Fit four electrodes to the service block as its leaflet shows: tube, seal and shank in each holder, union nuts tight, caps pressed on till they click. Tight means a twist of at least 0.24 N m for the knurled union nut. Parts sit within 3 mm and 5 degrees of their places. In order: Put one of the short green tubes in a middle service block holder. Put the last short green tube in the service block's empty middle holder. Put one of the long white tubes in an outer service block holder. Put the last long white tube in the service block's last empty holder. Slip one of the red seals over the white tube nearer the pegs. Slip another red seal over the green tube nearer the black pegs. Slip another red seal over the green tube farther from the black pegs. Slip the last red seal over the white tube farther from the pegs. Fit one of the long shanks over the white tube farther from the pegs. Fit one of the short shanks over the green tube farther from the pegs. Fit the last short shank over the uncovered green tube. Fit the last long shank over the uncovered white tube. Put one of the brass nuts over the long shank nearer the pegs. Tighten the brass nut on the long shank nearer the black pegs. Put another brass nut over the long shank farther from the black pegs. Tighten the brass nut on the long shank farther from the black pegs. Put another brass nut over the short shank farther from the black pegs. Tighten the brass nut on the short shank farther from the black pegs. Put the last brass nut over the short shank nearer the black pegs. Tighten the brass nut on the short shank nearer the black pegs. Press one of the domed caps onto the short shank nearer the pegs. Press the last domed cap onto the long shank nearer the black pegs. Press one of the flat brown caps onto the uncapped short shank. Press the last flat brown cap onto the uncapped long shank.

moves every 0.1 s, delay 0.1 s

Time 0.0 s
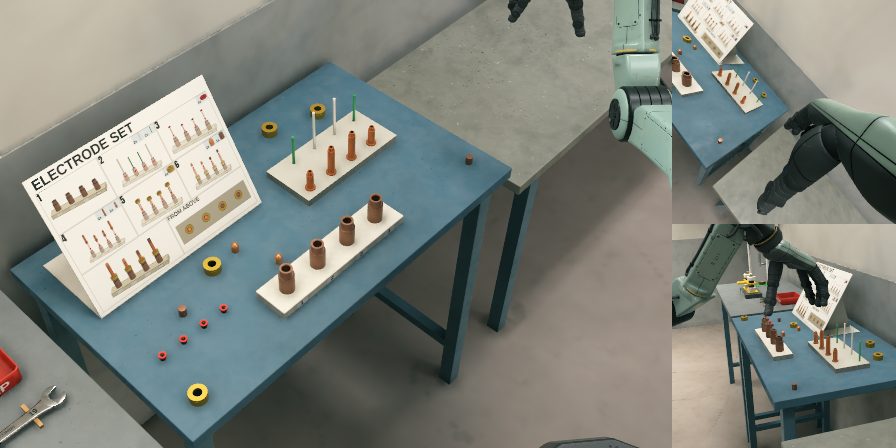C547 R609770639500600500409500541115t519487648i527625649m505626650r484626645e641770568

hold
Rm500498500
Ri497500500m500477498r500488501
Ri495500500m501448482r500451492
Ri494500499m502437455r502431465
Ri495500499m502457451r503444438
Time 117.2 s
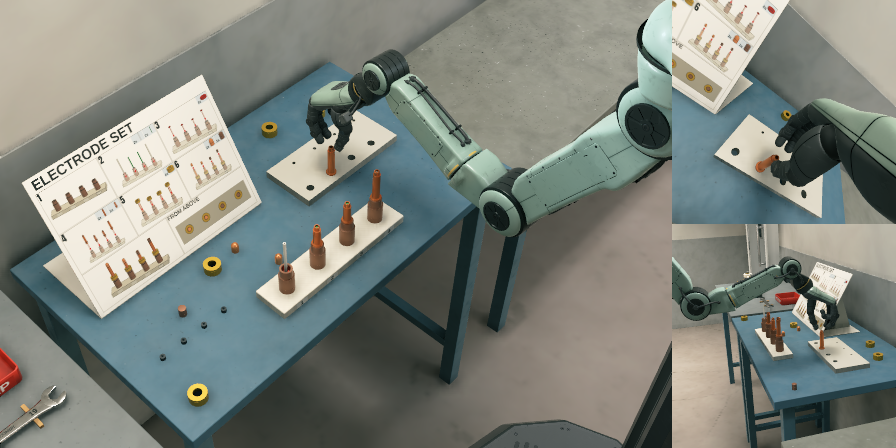C547 R499822606500600500427500568022t520536649i531576650m508577650r486549579e581787528

R500517500t500504500i500495500m500495500
R500512500t500504500i500495500m500495500
R500507499t500504500i500495500m500495500
R500503500t500502500i500495500m500495500
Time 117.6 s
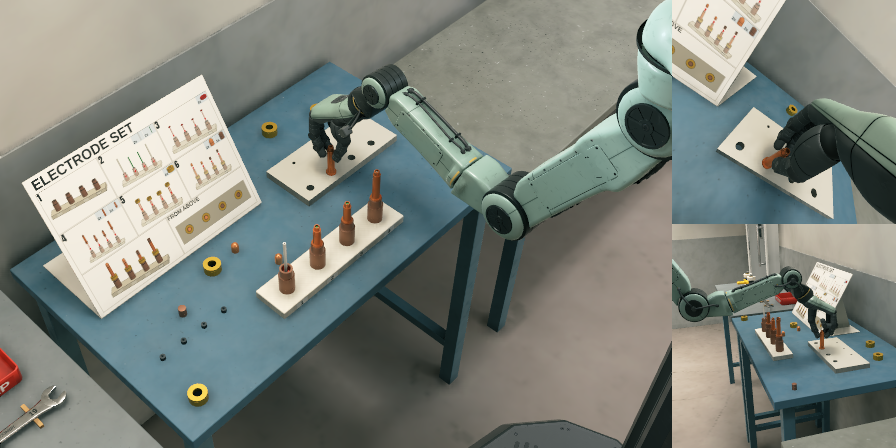C547 R499830606500600500427500568010t520541649i531570650m508570650r486549579e582788527

Rt500501500i500499500m500499500
Rt500508497i499498498m500498498r500500499
Rt501515495i498495497m500495497r500500496
Rt501519494i498492497m499493496
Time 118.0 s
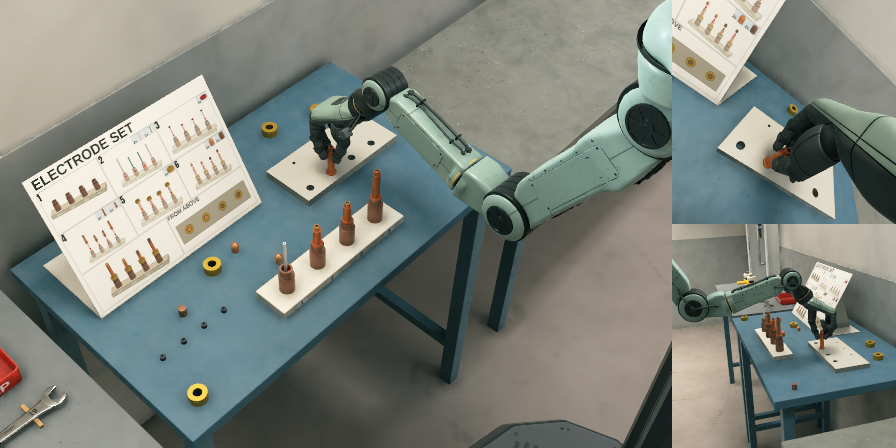C547 R499830606500600500427500568007t520541649i531567650m508568650r486549579e582788527

Rt501517494r500500496
R500498500m499492496r500500497
R500492500t501515495r500501497
R500483500i498491497r500501497
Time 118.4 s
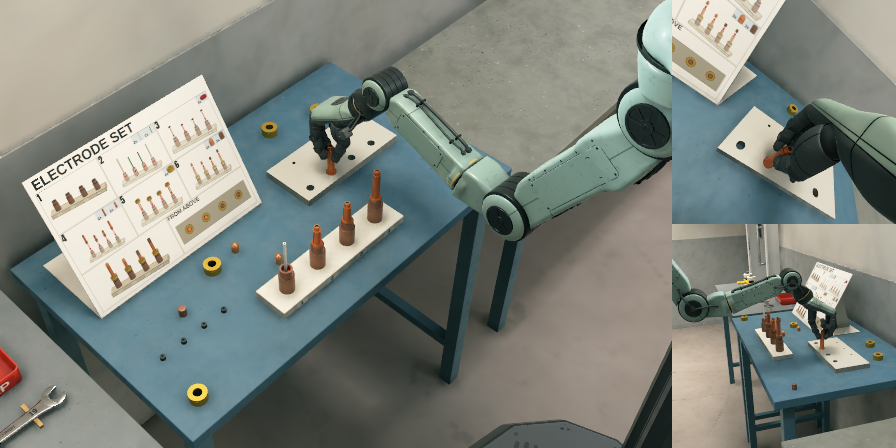C547 R499830606500600500427500568005t520544648i531568650m507568649r486549574e582788527

R499476497
R498472493r500501497
R496471486
R494472478
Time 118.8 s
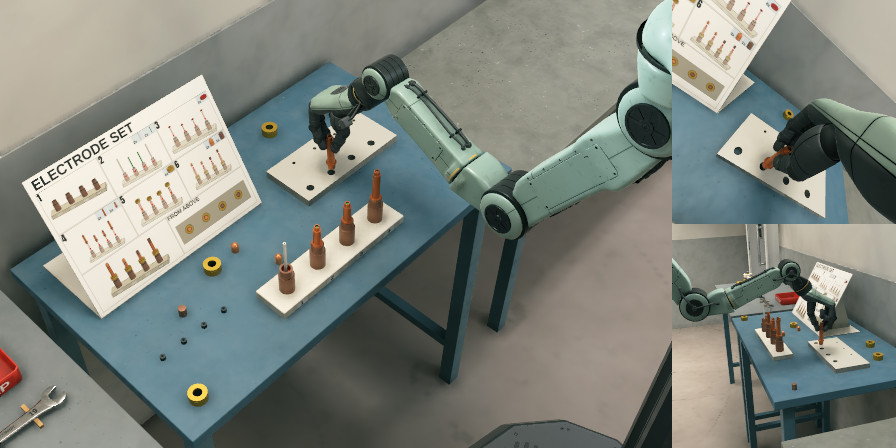C547 R499821604500600500427500568005t520544648i531567650m507568649r486550570e581787527

R491474468r500501498
R489475460
R487477455
R487480453
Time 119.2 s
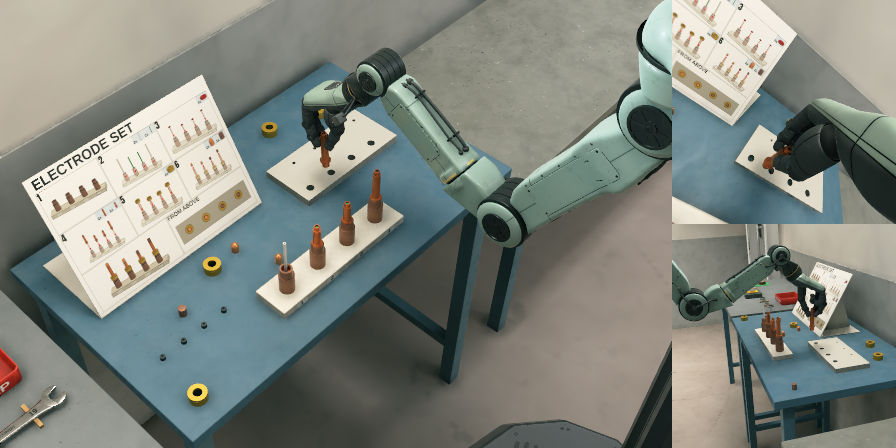C547 R495809591500600500427499568005t520544648i531567650m507568649r486551568e579789522

R487482452
R486483451
R486484451
R486485451
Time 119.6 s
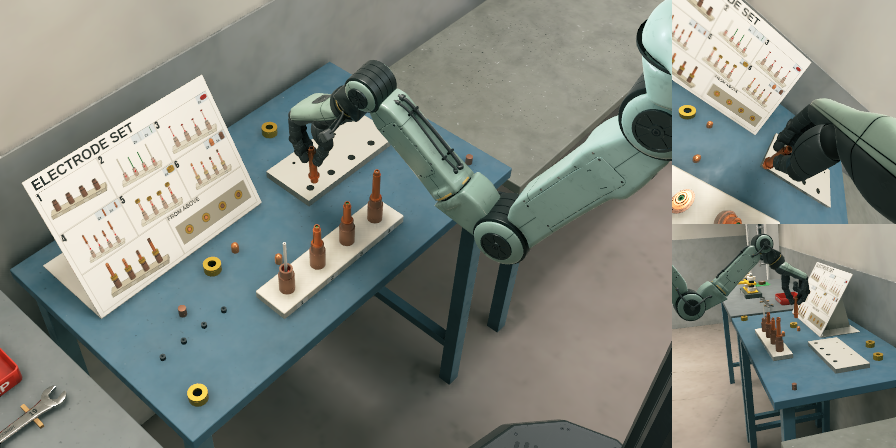C547 R490801570500600501427499568005t520544648i531567650m507568649r486551567e576790514

R486485451
R486484451
R486485451
R486487453
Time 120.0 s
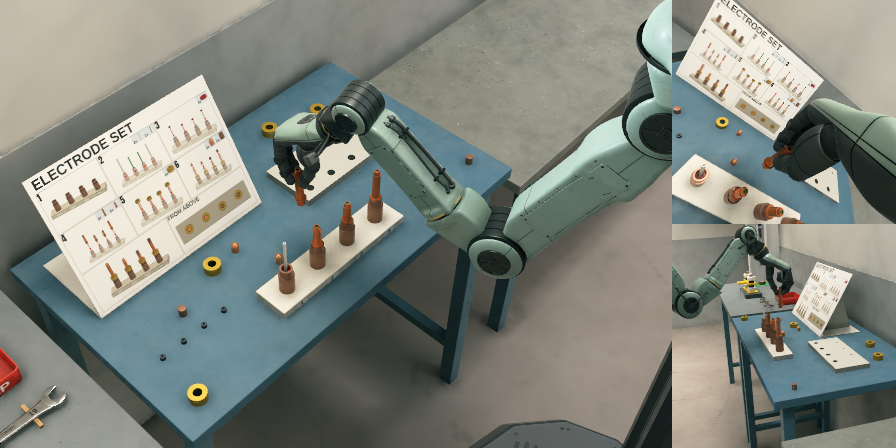C547 R484794548500600500427499568005t520544648i531567650m507568649r486551567e572790506

R488489458
R491493465
R494499475
R496502485
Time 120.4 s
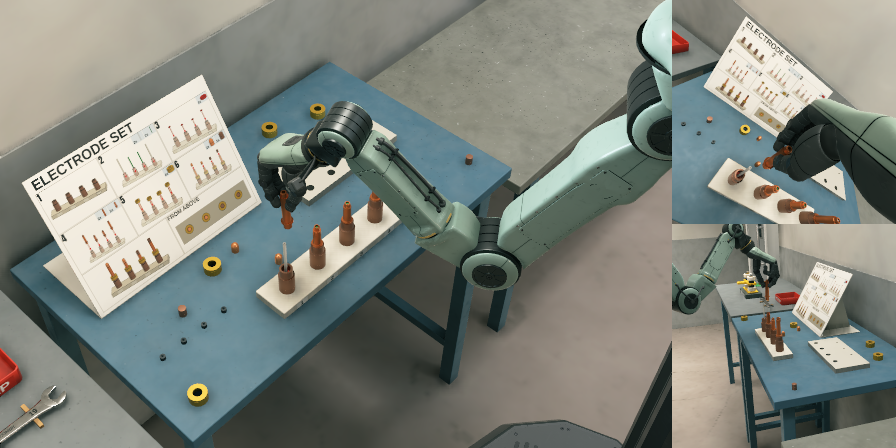C547 R479789530500600500427500568005t520544648i531567650m507568649r486551567e568789499

R498502493
hold
hold
hold
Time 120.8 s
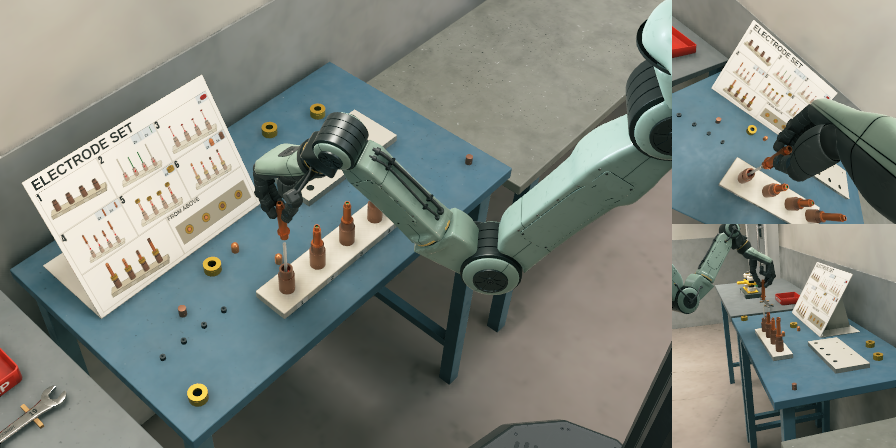C547 R478790525500600500427500568005t520544648i531567650m507568649r486551567e567789497

R501503499500500502500
R502507498500500503500
R503509498500500503500
R502509499501500503500
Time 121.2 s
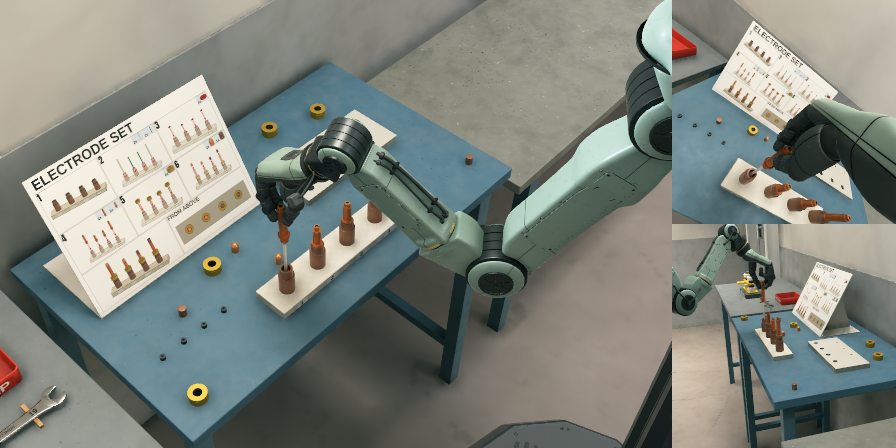C547 R478792525497600500427498568005t520544648i531567650m507568649r486551567e570790497

R501512499
R500516500
R500522500
R501525500
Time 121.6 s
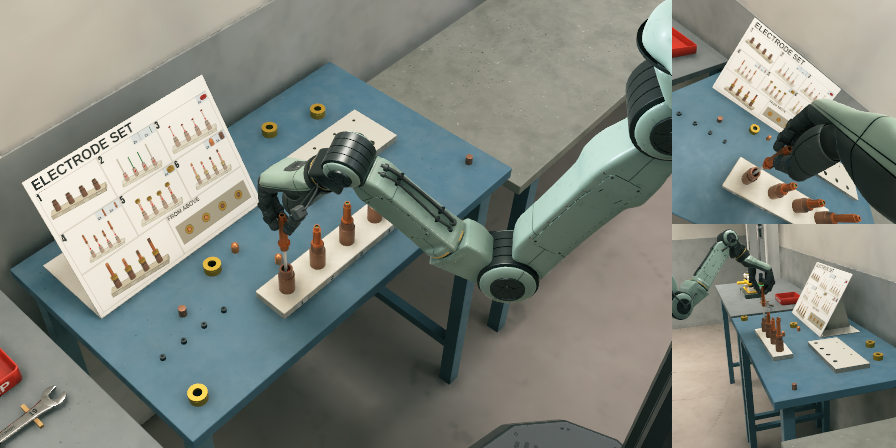C547 R479799525496600501427496568005t520544648i531567650m507568649r486551567e575792496

R501525500
R501524500
R500521500
R500518500
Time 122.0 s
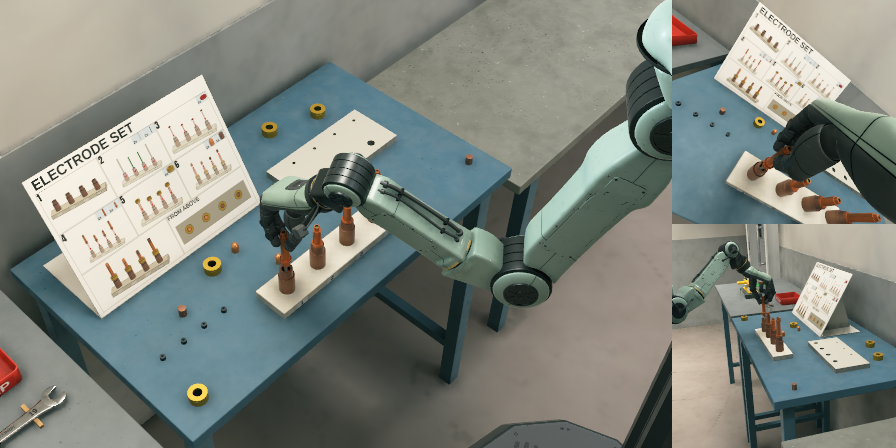C547 R479810525496600501427496568005t520544648i531567650m507568649r486551567e580795495

R500512500
R501508500
R500503500
hold
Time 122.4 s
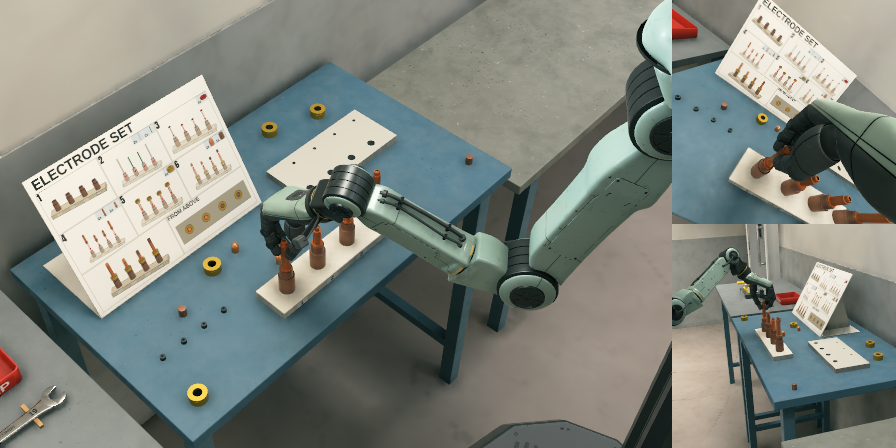C547 R479815525495600501427496568005t520544648i531567650m507568649r486551567e583796495

hold
R500501500t500511497i499493498m500495498
Rt500504499i500498499m500498499
Rt501500500i500501500m500501500
Rt500500499
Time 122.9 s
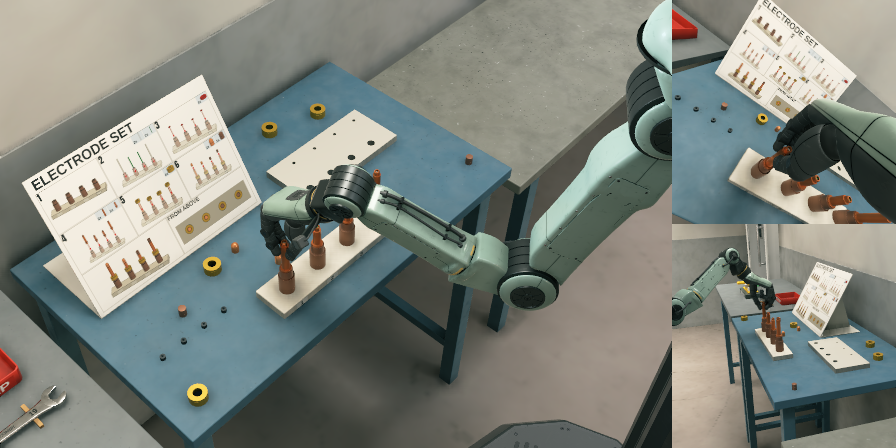C547 R479815525495600501427496568007t520542648i531568650m507569649r486551567e583796495

Rt500500499i499501500m500501500
Rt500499500i500501500m500501500
Rt500497500i500503500m500503500
Rt500496500i500504500m500504500
Rm500503500
Rt500499500i500503500r500498505
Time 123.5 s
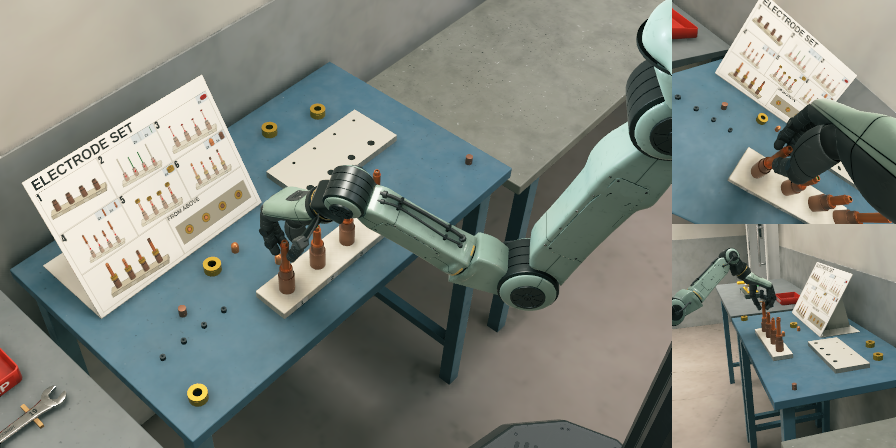C547 R479815525495600501427496568014t520539648i531572650m507572649r486551567e583796495

R500498500r500497508
R500492500t500500501m501501501r500497508
R500485500t500498501i500503500m501503501r500499506
R500477500t500494500i500506500m500506500r500500504
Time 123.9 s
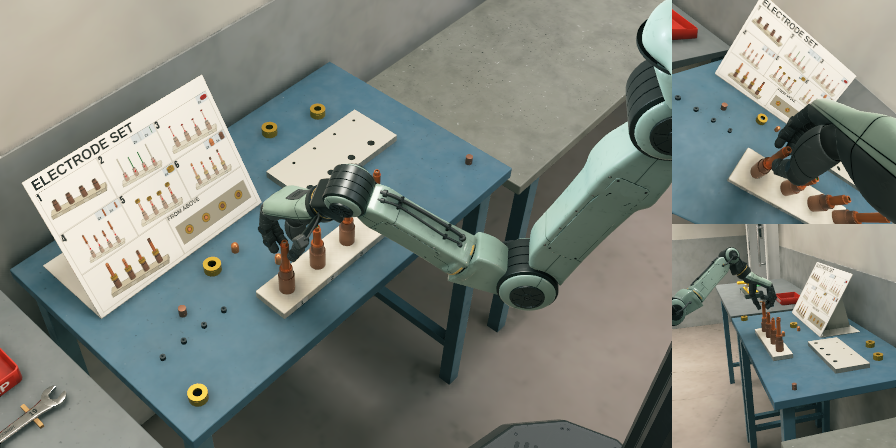C547 R479814525495600501427496568017t520538648i531574650m508574650r486548575e583796495

R499474499500499500500t500491500i500509500m500509500r500501503
R495479493500498500500t500490500i500510500m500510500
R491489486500497499500t500490500i500509500m500510500r500500501
R486499478500494499500
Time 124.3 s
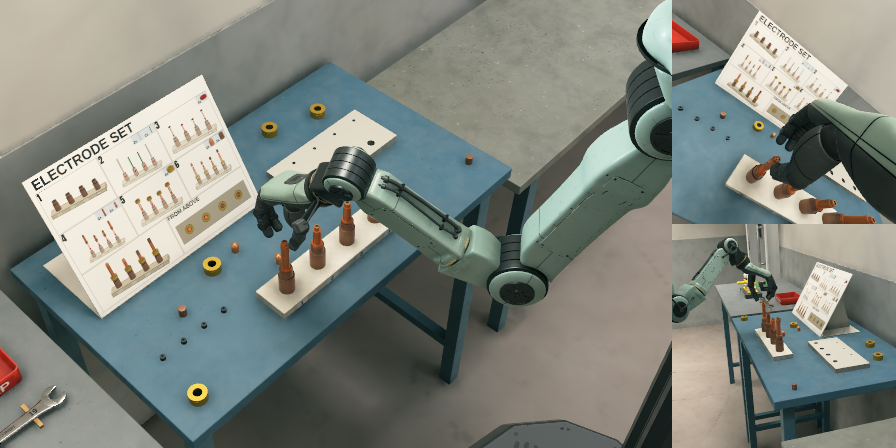C547 R478804523495600501426496567036t519529649i531584650m508584650r486549579e578794495

R481506472500492499500
R477513467500489499500t500499500
R475517463500486500500
R475519462500485500500
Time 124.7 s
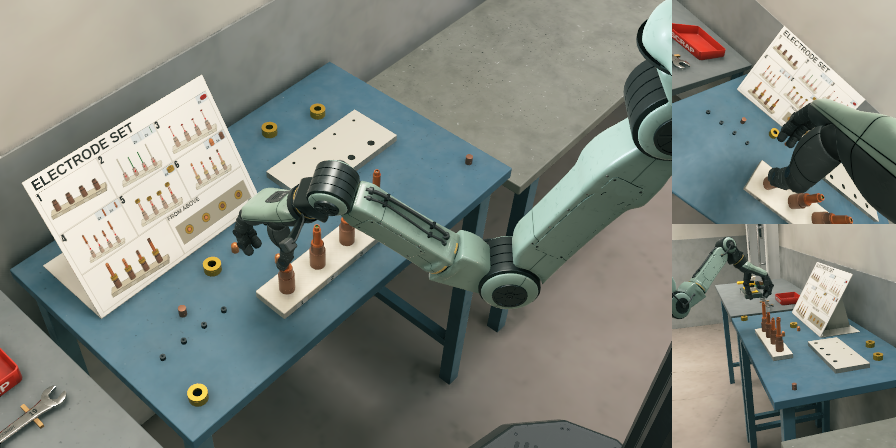C547 R470806511497600501418497558048t519523649i531589650m508590650r486548580e574792492

R476520463500484500500
R476521463500483500500
R476521463499482500500
R476521463499482500500
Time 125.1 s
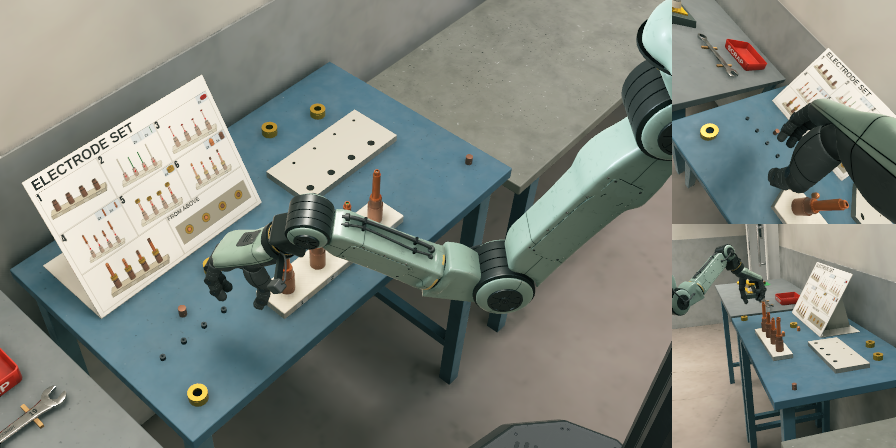C547 R459815495498600501407498536048t519522649i531589650m508590650r486548580e570790489

R476522464500483500500
R476523465500485500500
R477522466499487500500
R481520471499489500500
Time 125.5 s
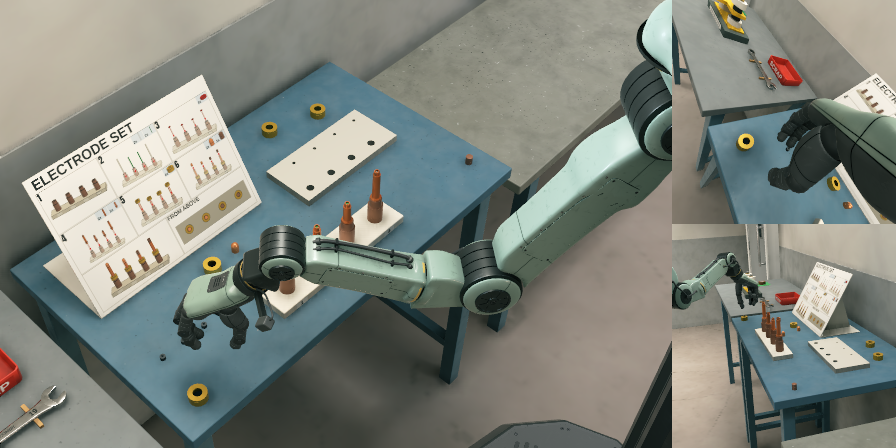C547 R449825478500600501401500511048t519522649i531589650m508590650r486548580e563786485

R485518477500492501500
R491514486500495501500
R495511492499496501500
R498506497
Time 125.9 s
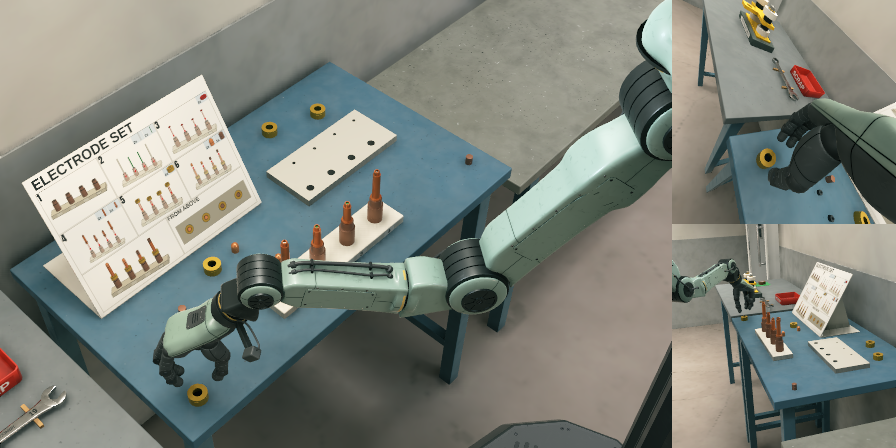C547 R442833468501600501400501498048t519522649i531589650m508590650r486548580e557782482

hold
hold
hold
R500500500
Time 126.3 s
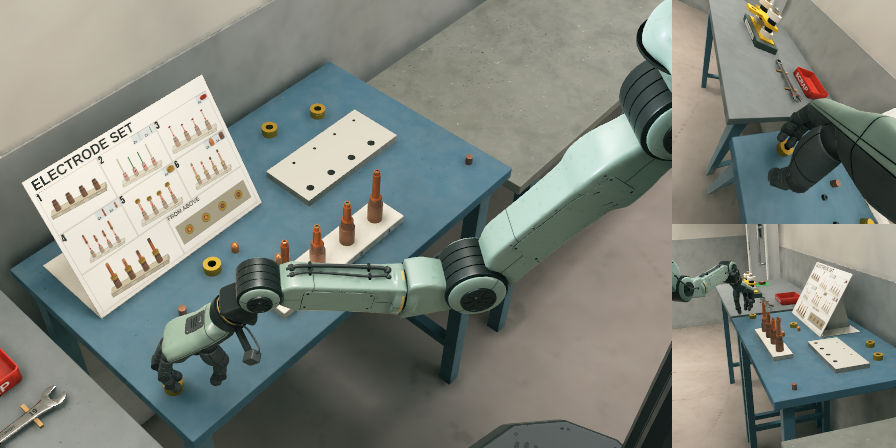C547 R442834467500600500400500496048t519522649i531589650m508590650r486548580e557782483

R497501501
R493503503
R487505506
R481508509
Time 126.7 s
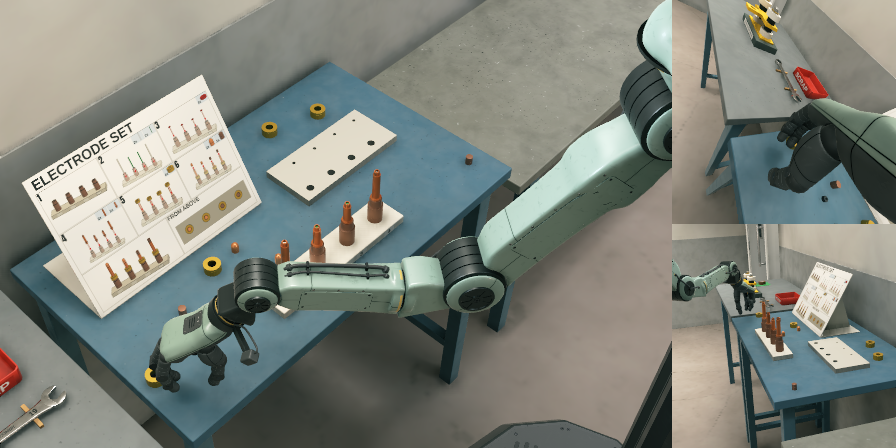C547 R440835467500600500400500496048t519522649i531589650m508590650r486548580e556781483

R479509510t500504500i500496500m500496500
R482510509t500505500i500495500m500495500
R487510506t500505500i500495500m500495500
R492512503t500504500i500495500m500495500
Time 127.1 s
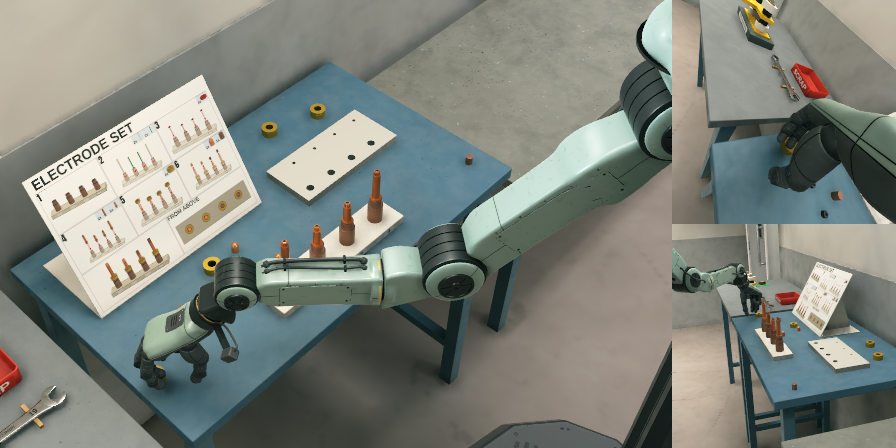C547 R432839471501600500400501496041t519526649i531586650m508587650r486548580e547774484

R497512502t500504500i500495500m500496501
R501514502t500504500i500495500m500499502
R502515502t500504500i500495500m500499502
Rt500504500i500495500m500500503
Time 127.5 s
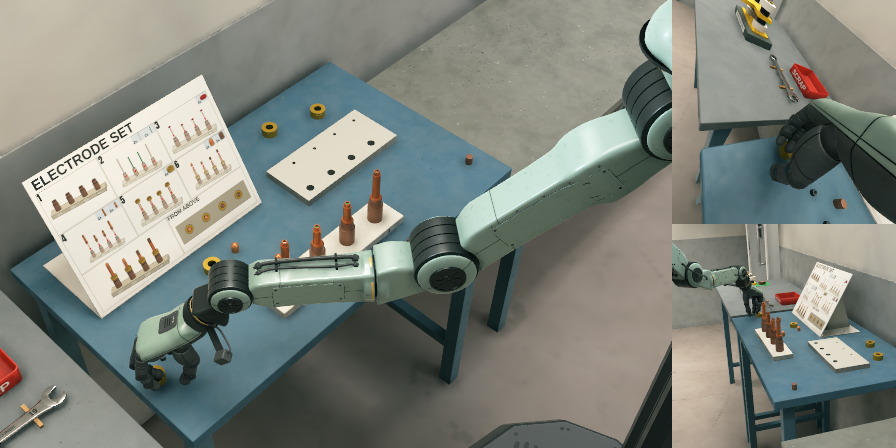C547 R429841472498600500400498496028t519531649i531580650m508577647r486548580e544771484

Rt500505500i500494500m500501503
Rt500505500i500494500m500501503
Rt500505500i500494500m500501503
Rt500505500i500494500
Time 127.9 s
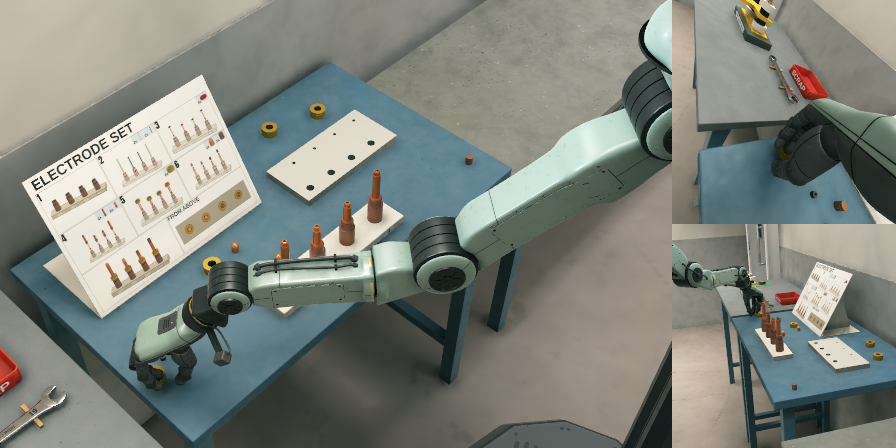C547 R428841472498600500400498496018t520536649i531573650m508574647r486548580e544771484

Rt500505500i500494500
Rt500497500i500507500m500502504
Rt500492500i500512499m500507504
Rt500489500i500515500m500512505
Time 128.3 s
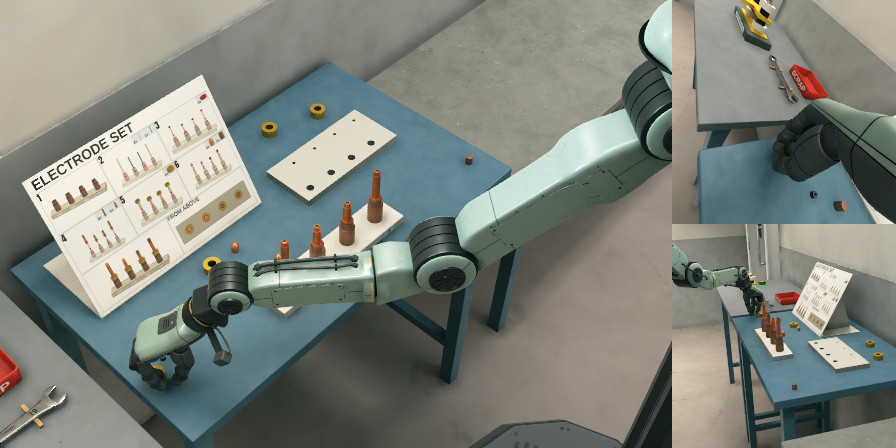C547 R428841472497600500400497496011t520541649i531568650m508574647r486548580e544771484

Rt500489500i500512500m500517505
Rt500489500i500511500m500522505
Rm500524505
Rm500525506
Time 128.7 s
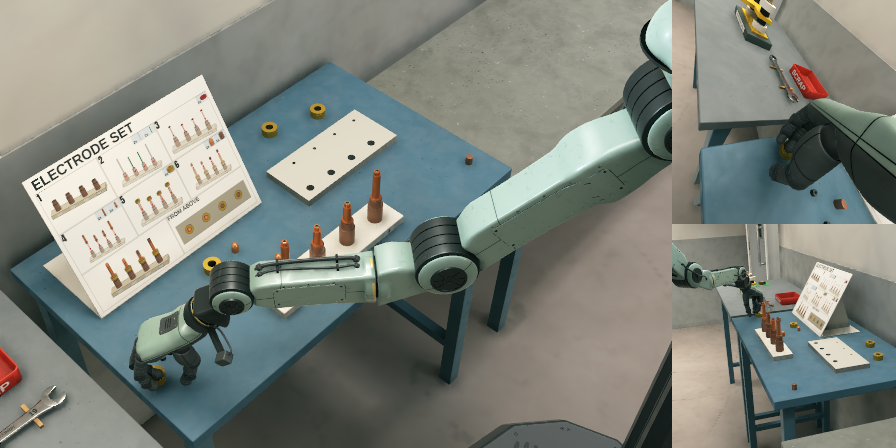C547 R429841472498600500400498496036t520527649i531586650m508578646r486548580e544771484

Rm500526506
Rm500525506
Rm500525506
R501512501m500524507
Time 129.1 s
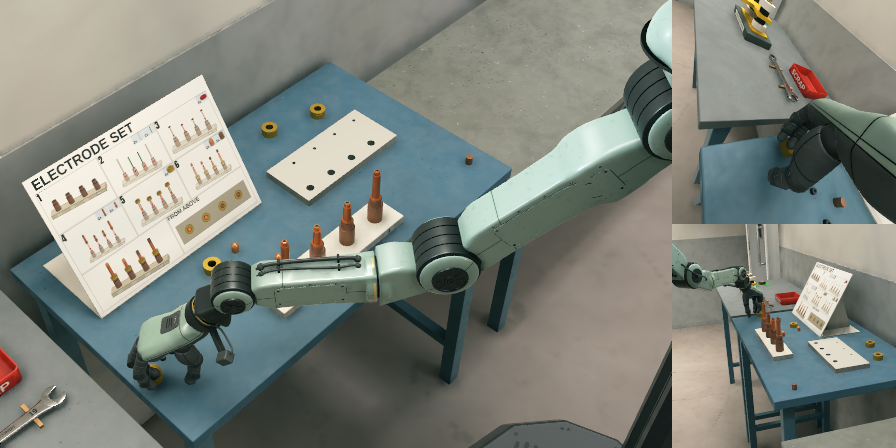C547 R429841472498600500400498496046t520523649i531590650m508586647r486548580e545772484

R501508501m501523507
R501503500m501522506
R501495500
R500488500m501513502
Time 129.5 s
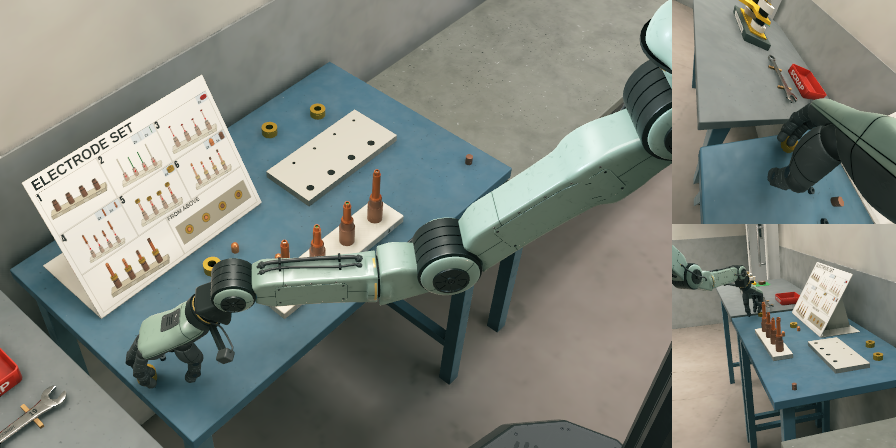C547 R429840472498600500400498497052t520522649i531590650m508598652r486548580e545773484

R500485500m500496500
R501487500m500483497
R501494500m500482497
R500498500m500488497
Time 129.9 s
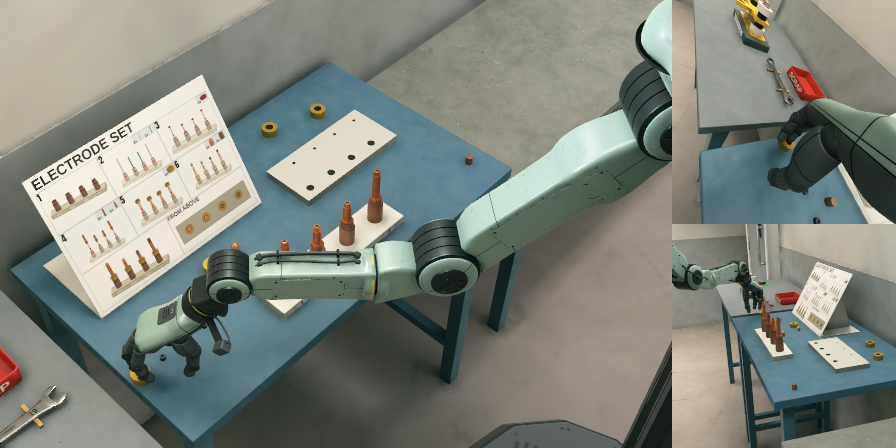C547 R430835472500600500400500496054t520522649i531590650m508602653r486548580e545773484

hold
hold
R501499493500499500500
R504498483500498500500
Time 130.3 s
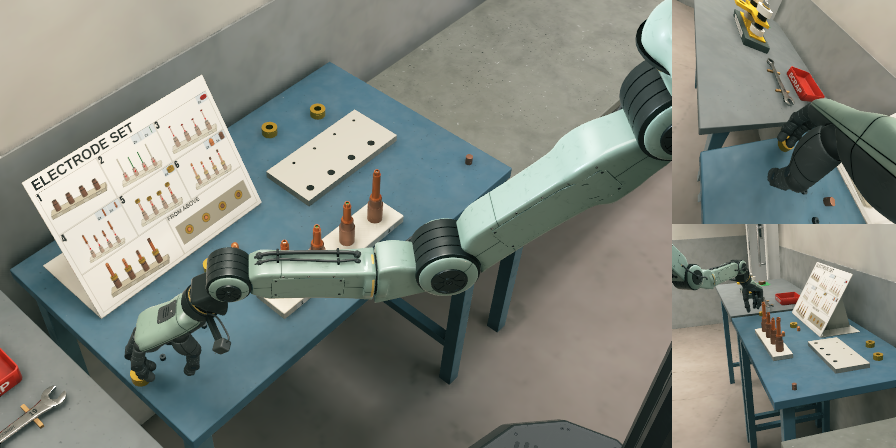C547 R429835472500600500400500496048t520522649i531590650m508590650r486548580e545773484

R506498471500497500500
R508498461500495500500
R509497454500493500500
R510498452500492500500
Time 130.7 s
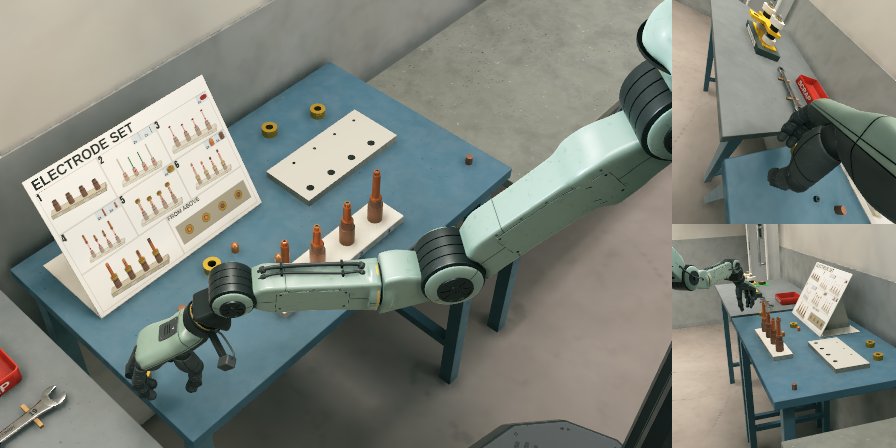C547 R432833460500600500400500491048t520522649i531590650m508590650r486548580e547774480

R511497451500490500500
R511497451500489500500
R510498451500490500500
R509500453499491499500
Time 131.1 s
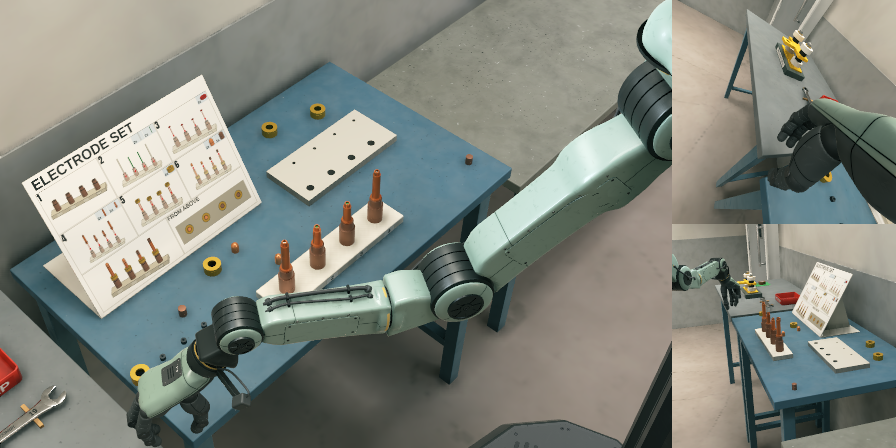C547 R437832438500600501403500477048t520522649i531590650m508590650r486548580e549774472

R508502460499493500500
R507503468500494500500
R505505478500496500500
R502505487499498500500
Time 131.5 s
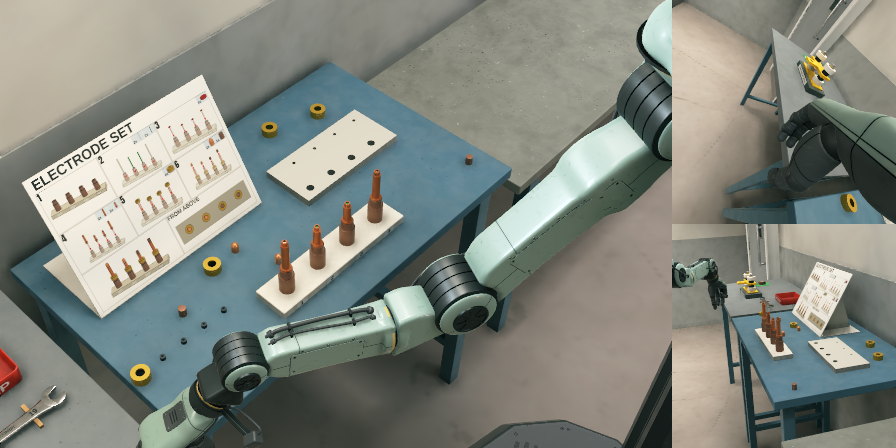C547 R441833420500600501406500465048t520522649i531590650m508590650r486548580e548771464

R502504494
hold
R500500501
hold
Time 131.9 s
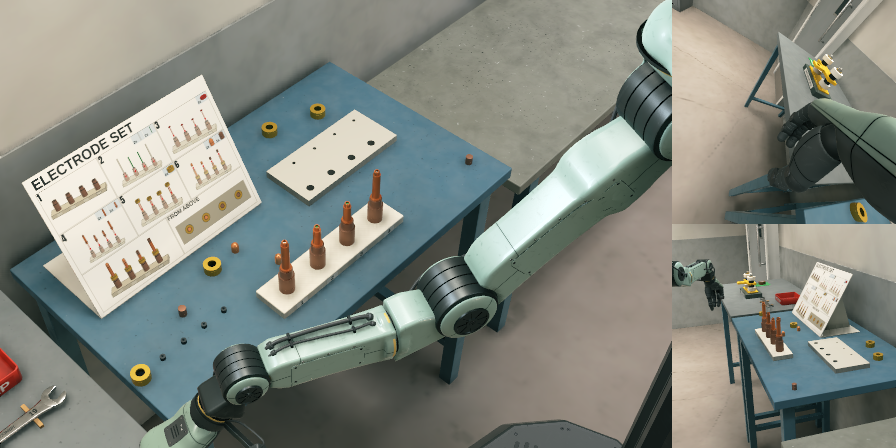C547 R442835417500600500407500464048t520522649i531590650m508590650r486548580e548771463

hold
hold
B502500496
B508500486
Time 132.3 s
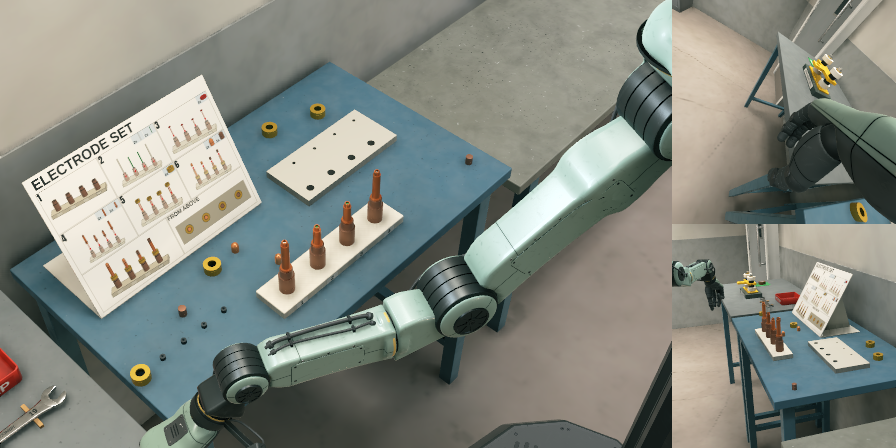C547 R441834417500600500407500464048t520522649i531590650m508590650r486548580e548771463

B516500471
R498501503 B523499458
B527499450
B528499449
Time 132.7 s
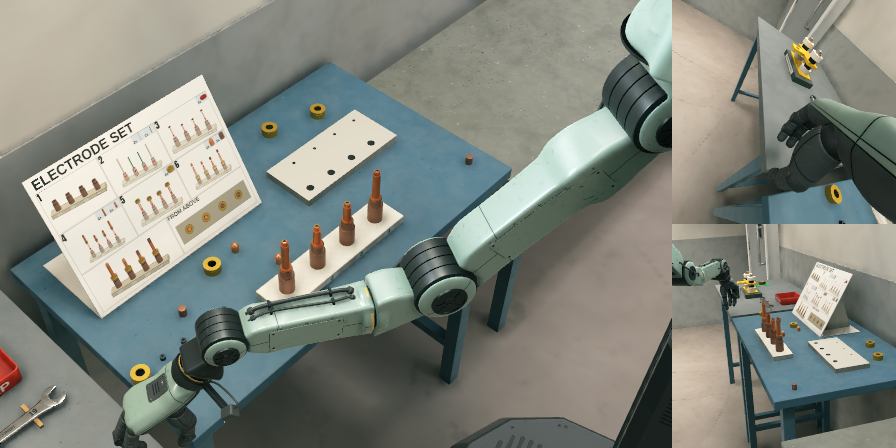C547 R429834440500600500404500473048t520522649i531590650m508590650r486548580e541771473

R501499500 B526499452
B522499458
B516499471
B509500486
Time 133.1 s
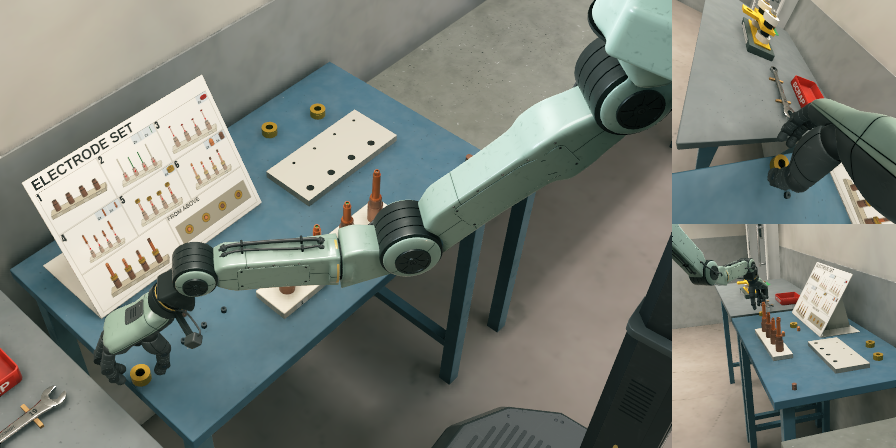C547 R416834474500600500401500487048t520522649i531590650m508590650r486548580e531771492

R501500497
hold
hold
hold
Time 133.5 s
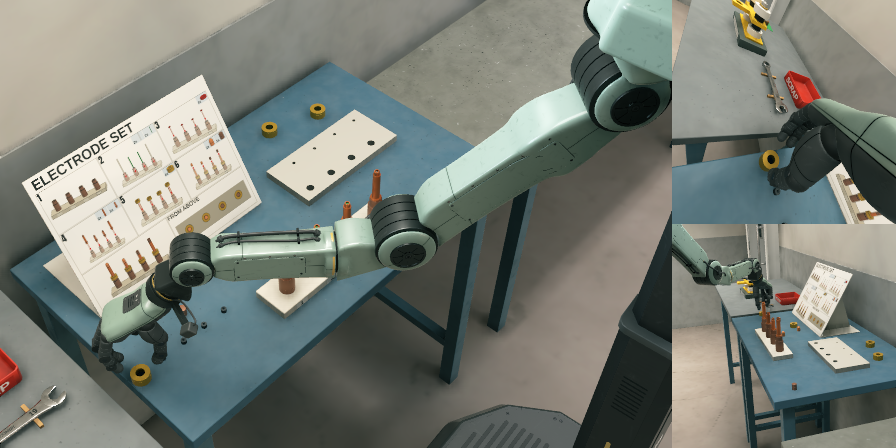C547 R415834477500600500401500488048t520522649i531590650m508590650r486548580e529771496

hold
hold
hold
hold
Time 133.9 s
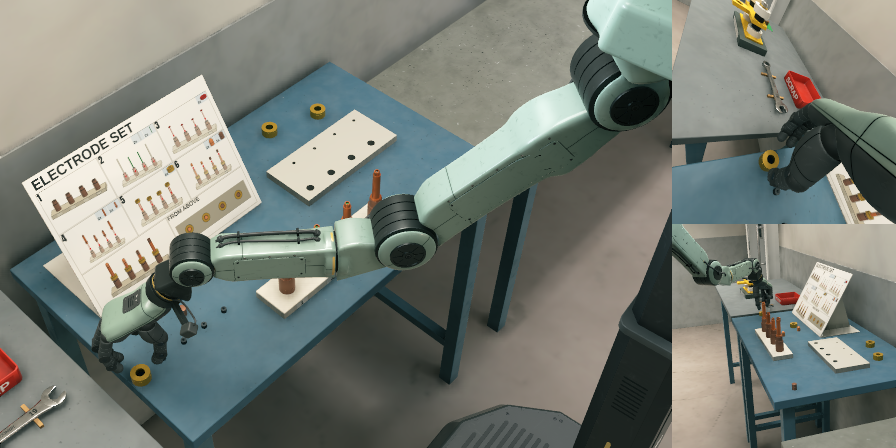C547 R415835477500600500401500488048t520522649i531590650m508590650r486548580e529771496

hold
R500507500
R500514500t500503500i500496500m500496500
R500518499t500504500i500495500m500495500
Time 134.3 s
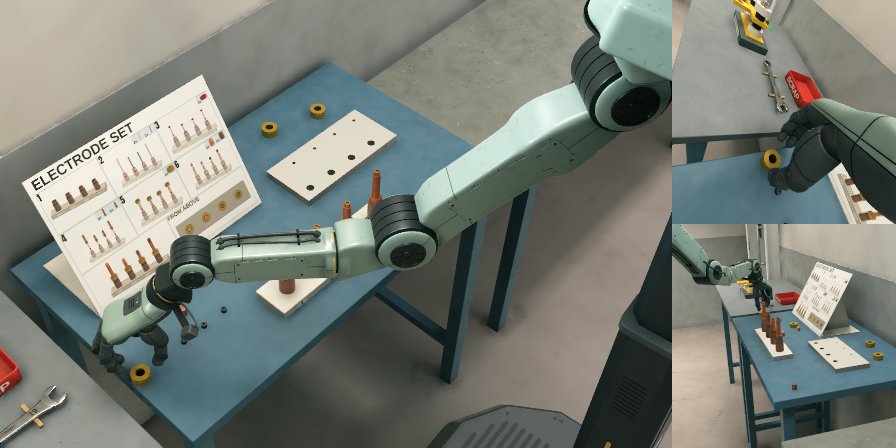C547 R415837477500600500401500488048t520522649i531589650m508590650r486548580e529771495

R500518499t500504500i500495500m500495500
R501515500t500504500i500495500m500495500
R501510501t500504500i500495500m500495500
R500505501t500505500i500495500m500495500
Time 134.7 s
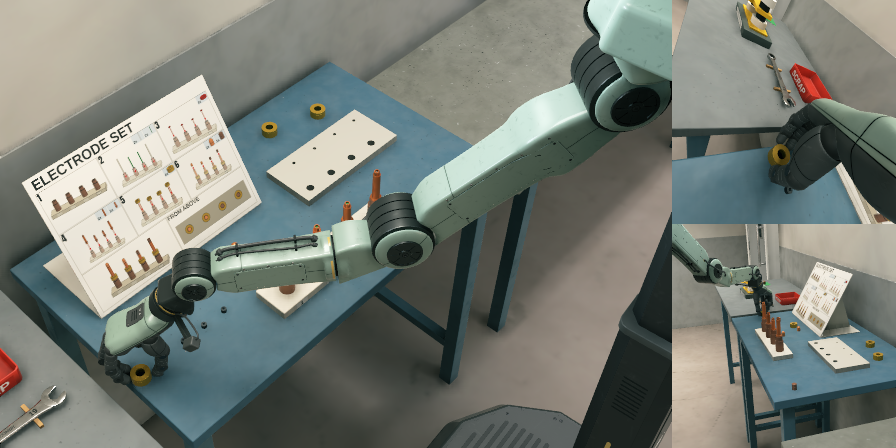C547 R415844477500600500401500488036t520527649i531582650m508583650r486548580e528769495

R500501500t500505500i500495500m500495500
Rt499500500i499500500m500495500
Rt500504499i500498499m500498499
Rt501512497i499495499m500496498r500500497
Rt501516496i499494498m499495497r500500496
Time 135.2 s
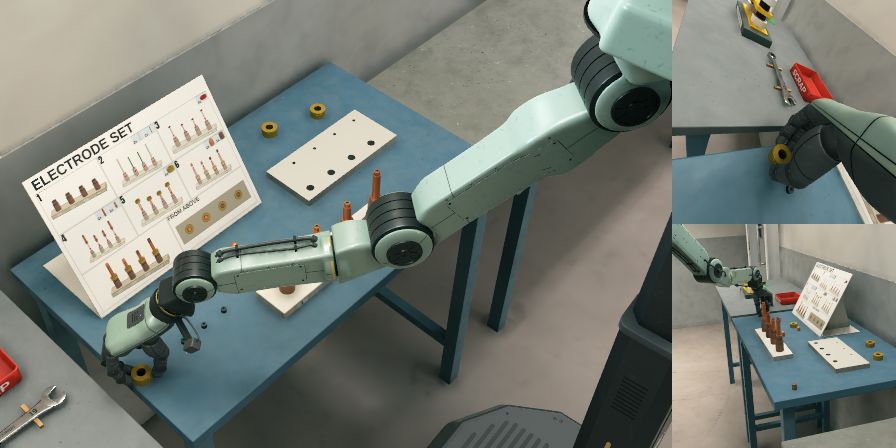C547 R415844477500600500401500488030t520530649i531579650m508579650r486548580e528769495

R500499500t501514497
R501492501t501514497i499493498m500494498r500500497
R503484502r500500497
R509479507t501514497r500500497
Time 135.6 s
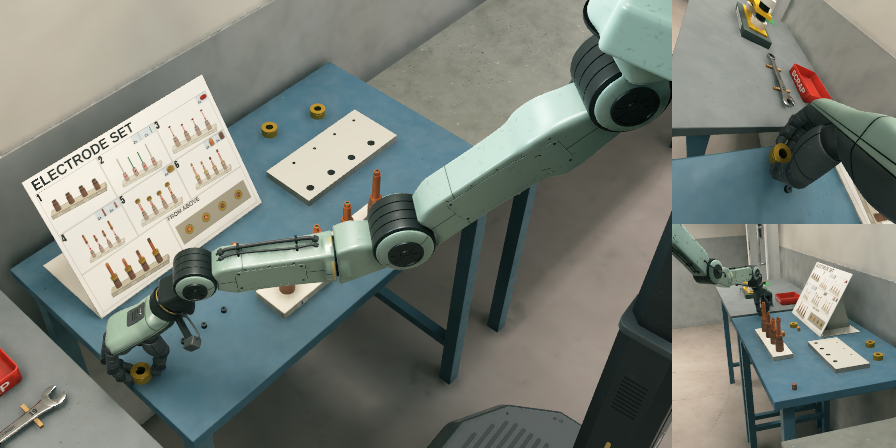C547 R415842477500600500401500488028t520532648i530579650m508579649r486548575e528770495

R515476511t501516496i499491498m500492497r500501497
R522476516t502518496i499490498m499491497r500501497
R526477519t502519495r500501497
R529478523r500501497
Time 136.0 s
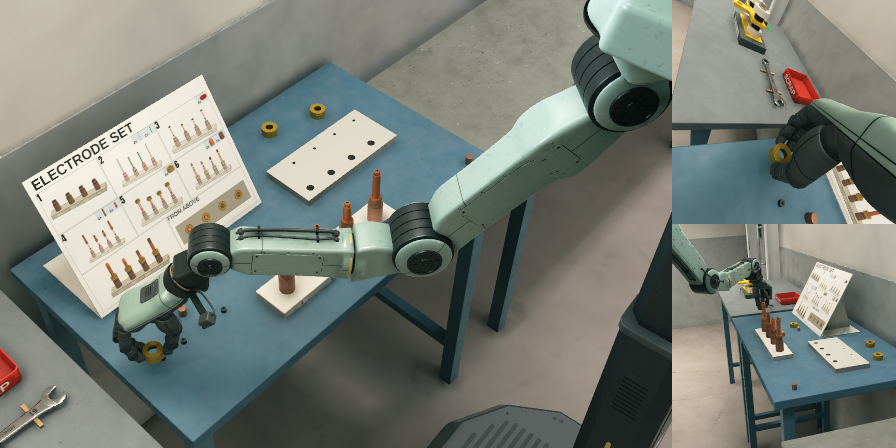C547 R423832483499600500401499488027t520532649i531579650m508578649r486549571e537778498

R533477526
R537477528i499490497r500501498
R539477529
R539478529
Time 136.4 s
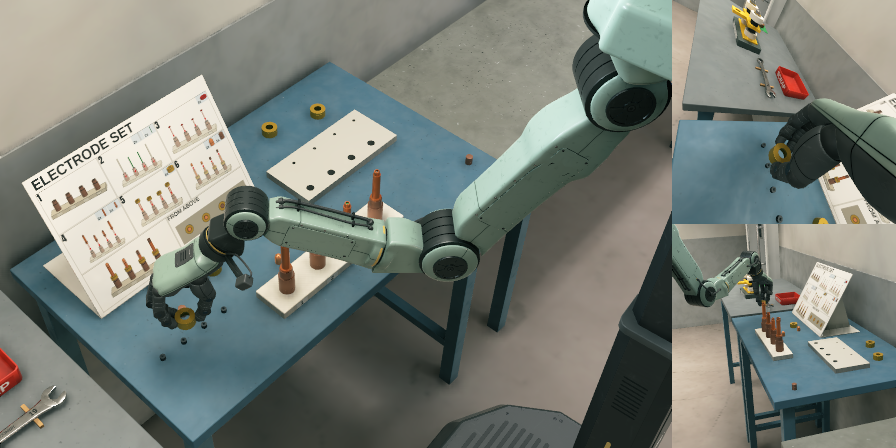C547 R438822494499600500401499488027t520532648i531579650m508578649r486551568e549787503

R539478529
R539479529
R539479529
R539479529
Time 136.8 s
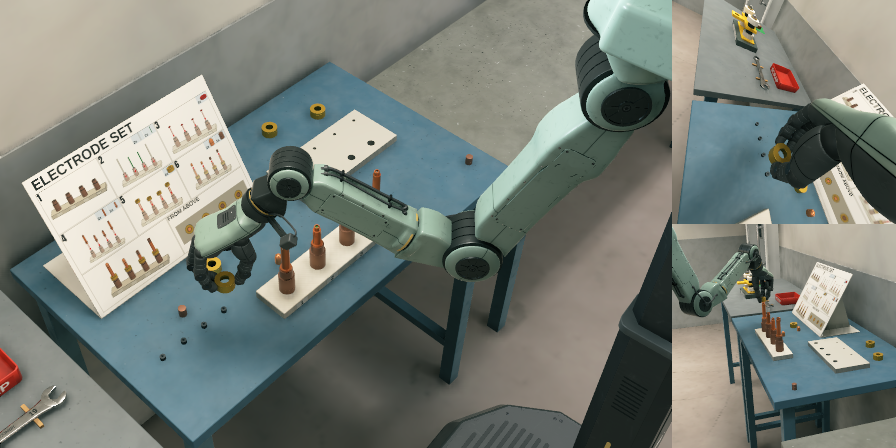C547 R455812507499600500401499488027t520532648i531579650m508578649r486551567e561793508

R539479530
R537482528
R532485525
R526491520
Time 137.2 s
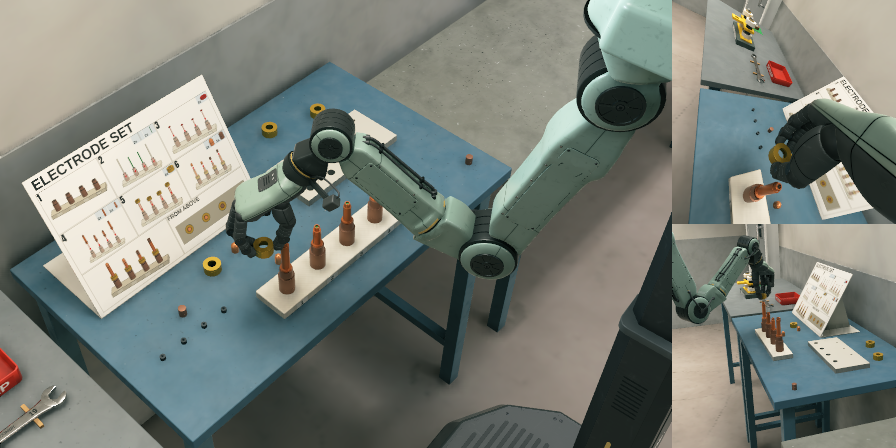C547 R472804520499600500401499488027t519532648i531579650m508578649r486551567e569796511

R518497514
R511501508
R505501504
hold
